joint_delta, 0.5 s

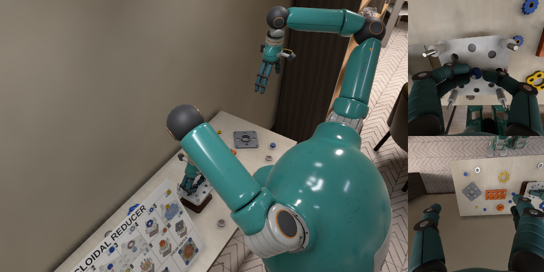R joints 8 131 25 108 135 -93 -58, 328 -336 390, 0 0 -100, 0 100 0, 126, tips 0 -75 146, 12 74 147, -12 74 147. L joints 135 22 -135 103 -50 35 -29, 411 36 78, 2 5 -100, -14 -99 -5, 20, tips 0 20 129, 12 -18 131, -12 -18 131. Torso joints 472. Base. Camera -83 642 1082, 43 -59 -69, -82 -58 -2

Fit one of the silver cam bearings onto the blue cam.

L569584542590494546440520t500510500i500490499m500490499 B500500500
